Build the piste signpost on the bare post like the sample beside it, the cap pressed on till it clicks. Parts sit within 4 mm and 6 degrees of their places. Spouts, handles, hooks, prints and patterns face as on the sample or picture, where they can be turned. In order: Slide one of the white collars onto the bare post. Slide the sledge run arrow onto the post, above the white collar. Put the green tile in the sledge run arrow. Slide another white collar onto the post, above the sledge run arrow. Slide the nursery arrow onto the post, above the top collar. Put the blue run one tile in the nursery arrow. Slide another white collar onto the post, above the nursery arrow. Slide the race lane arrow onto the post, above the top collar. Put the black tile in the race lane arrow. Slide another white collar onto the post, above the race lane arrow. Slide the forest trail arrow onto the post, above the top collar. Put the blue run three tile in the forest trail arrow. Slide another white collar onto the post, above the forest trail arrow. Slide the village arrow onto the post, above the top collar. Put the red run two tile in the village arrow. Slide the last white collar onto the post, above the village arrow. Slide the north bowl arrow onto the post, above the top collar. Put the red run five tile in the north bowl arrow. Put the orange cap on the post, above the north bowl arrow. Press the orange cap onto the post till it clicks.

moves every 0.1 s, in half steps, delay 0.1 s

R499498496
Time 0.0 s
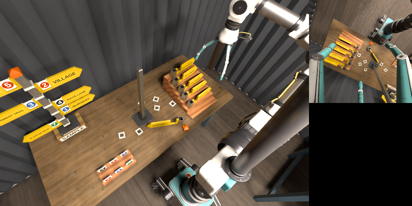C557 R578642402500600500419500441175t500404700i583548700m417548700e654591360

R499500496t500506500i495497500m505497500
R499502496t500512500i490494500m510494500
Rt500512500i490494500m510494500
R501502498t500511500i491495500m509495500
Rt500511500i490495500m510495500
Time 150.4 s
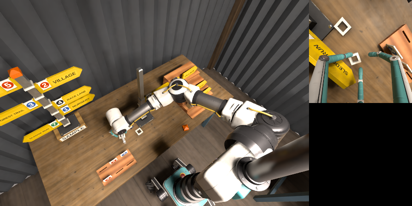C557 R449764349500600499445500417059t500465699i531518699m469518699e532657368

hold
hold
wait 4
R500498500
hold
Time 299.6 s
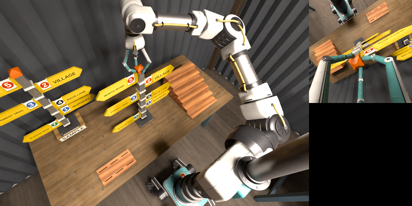C557 R479642389500600501408500539040t500469699i514508696m472517699e569589388

Ri515508503m495502500
Ri508505502m500499500
Rm502498500
Ri502501501
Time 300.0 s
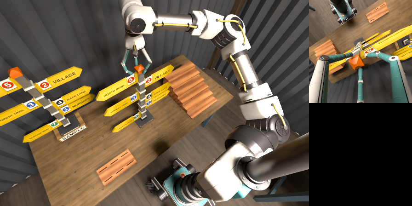C557 R479642389500600501408500539057t500465699i529517699m469518699e569589388

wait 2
R499488498
R499478498t500502500i498499500m502499500
R502470499t500505500i496498500m504498500
R506470502
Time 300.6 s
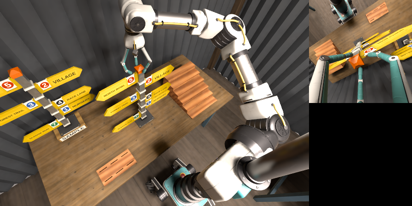C557 R479640389500600501408500539053t500467699i528516699m471517699e568588387

R510472507498500499500t500505500i496498500m504498500
R514474510t500505500i496498500m504498500e511490499
R514478510498500501500t500505500i496498500m504498500
R512482510t500505500i496498500m504498500
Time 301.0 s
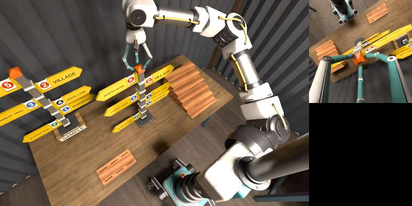C557 R481636391500600500408500539041t500474699i523514699m476514699e570587387

R509488505t500505500i496497500m504498500
Rt500504500i496497500m504498500
Rt500504500i496498500m504498500
Rt500504500i496498500m504498500
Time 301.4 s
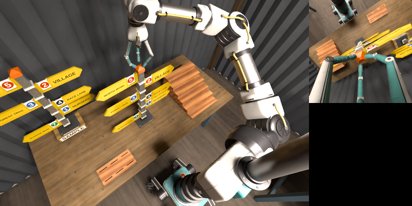C557 R482635392500600500408500539030t500479699i518510699m481512699e571586387

Rt500504500i496498500m504498500
R499500498t500504500i496498500m503498500
Rt500504500i496498500m503497500
Rt500504500i496498500m503498500
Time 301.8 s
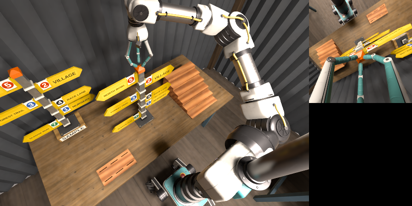C557 R482635392500600500408500539020t500485699i513508699m485509699e571586387

R499500496t500504500i496498500m504498500
Rt500504500i496497500m504498500
R501500496t500504500i496497500m504498500
Rt500504500i496497500m504498500
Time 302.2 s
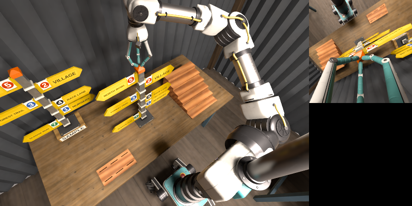C557 R482635392500600500408500539009t500490699i509505699m489506699e571586387

R501502498t500504500i496498500m503498500
R499504496t500504500i496498500m503498500
R499508496t500504500i496498500m503498500
R499512496t500504500m504498500
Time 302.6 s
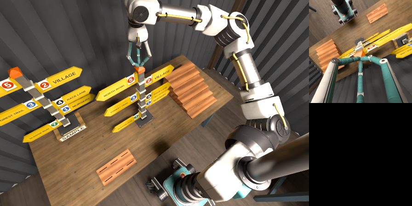C557 R482635392500600500408500539001t500494700i505504700m493504699e571587388

R499516496t500499500i500499500m504498500
R499520498t500499500m504497500
R499524498t500505498i494495497m505497498
R499526496t500509497i490494496m509495496
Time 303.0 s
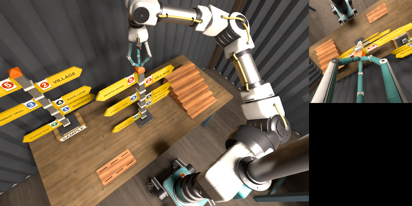C557 R482636392499600501408499539001t500493700i506503700m494503699e571587388

R499528496
R499530498
hold
hold
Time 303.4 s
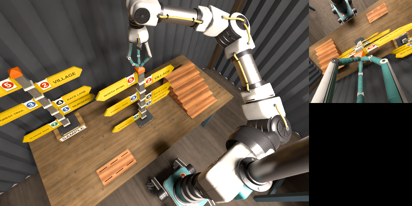C557 R483636392499600501408498539001t500494699i505504699m494504699e571587388

R497518497
R497506497
R497496497t500499500i498498499m501499499
R499490498t500483501i513507501m487507501
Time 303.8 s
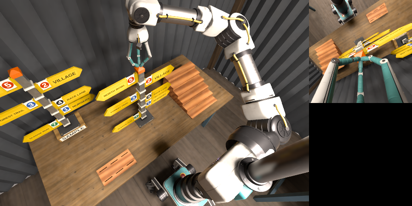C557 R482636392500600500408500539001t500494699i505504699m494504699e571587388

R499488496t500474500i524513500m477513501
Rt500475500i524513500m478513501
Ri514508500
hold
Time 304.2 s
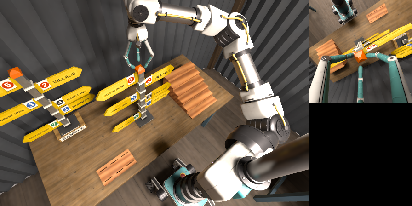C557 R482635392500600500408500539054t500466699i529517699m471517700e571587388

hold
R499500496
R496508493
R491518489
R487528488
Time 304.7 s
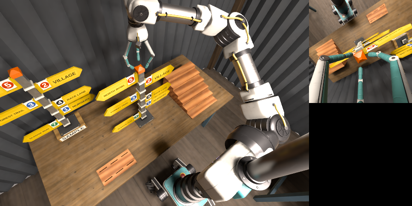C557 R482636391500600500408500539057t500465699i530518700m470518700e571587388

R483534485t500502500i497498500m502498500e491512502
R483532485t500508500i493495500m507496500
R487528486t500512500i489494500m510494500
R491518489t500502500i498499500m501499500
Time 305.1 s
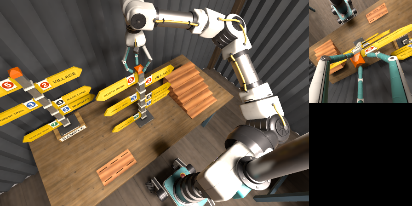C557 R480641390500600500408500539043t500472700i524513700m475514700e569589388

Rt500504499i494497498m506496498
Rt500510496i489493495m514491495
Rt500516495i481489493m521488493
Ri486492495
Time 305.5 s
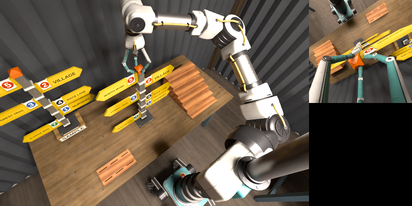C557 R479642389500600500408500539032t500473698i511506695m477514699e569589388

Rt500516496i491495497m520486493
Ri495497499m520485493
Rm520484493
Rt500516496
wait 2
R497494495
R497492495i495498498m519483493
hold
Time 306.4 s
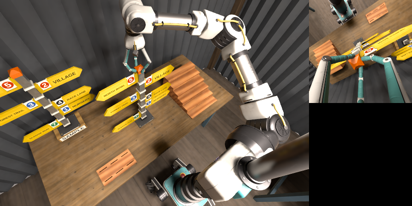C557 R479642389500600500408500540028t500474698i508504695m478514699e569589388

hold
R497496495
R497498495t500512497i496498498m514487495
Rt500504500i499499500m505496499
Rt500499500i501500500m500501500
Rt500499500i501501500m499501500
Rt500499500i502502500m499501500
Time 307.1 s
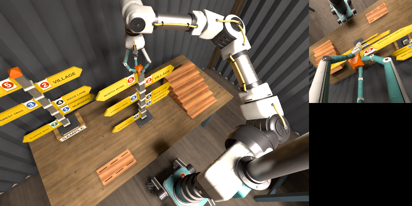C557 R479642389500600500408500539031t500472699i508504695m476515699e569589388

Rt500498500i503502501m498501500
Rt500494500i508505502m495502500
R501498498t500492500i516509503m494503500
Rt500495500i516509503m496501500
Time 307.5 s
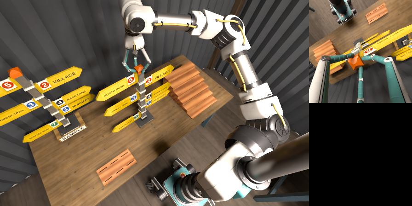C557 R479642389500600500408500539041t500467699i514508696m472517699e569589388

Rt500499500i512507502
Rt500502501i506504502
Ri503502501
Ri502501501
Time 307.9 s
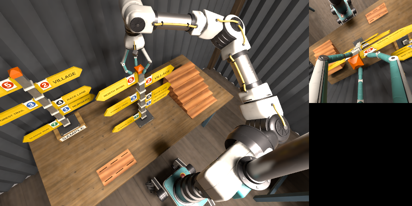C557 R479642389500600500408500539056t500465699i529517699m470517699e569589388

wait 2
R499482496
R501464496
R505442495
R516430494e506466485
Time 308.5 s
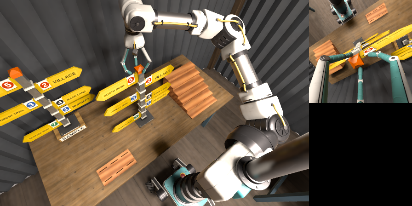C557 R479640389500600500408500539057t500466700i530517700m470517699e569588387

R545430494e539446486
R577438493e573448498
R610450492e607462511
R634460490e625480521
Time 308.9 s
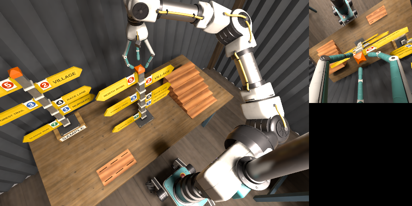C557 R486630389500600500408500539057t500466700i530517700m470517699e578580386

R641470492e631494522
R640480491e628502519
R619496490e612512517
R594512489e590516513
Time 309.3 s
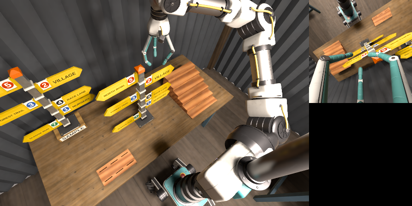C557 R508625388499600500408499539057t500466700i530517700m470517699e598579389

R560524492
R533528495
R512522495
hold
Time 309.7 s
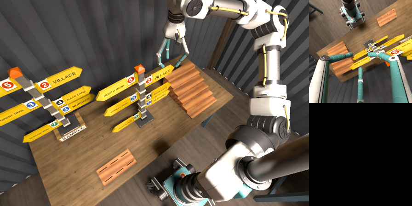C557 R518629388499600500408499539057t500466700i530517700m470517699e606582391

hold
hold
hold
hold
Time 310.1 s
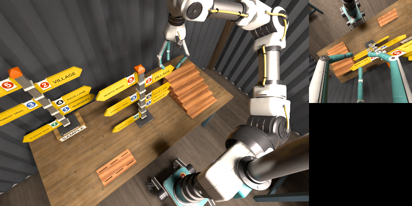C557 R518630387500600500408500539057t500466700i530517700m470517699e606582391

hold
hold
hold
hold
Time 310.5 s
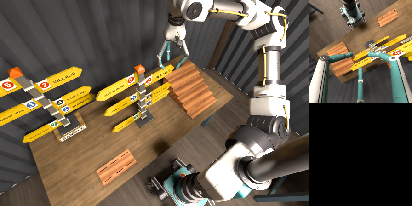C557 R518630387500600500408500539057t500466700i530517700m470517699e606582391

hold
hold
hold
hold
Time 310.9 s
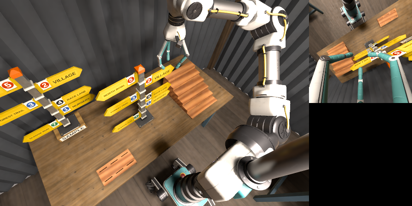C557 R518630387500600500408500539057t500466700i530517700m470517699e606582391

done
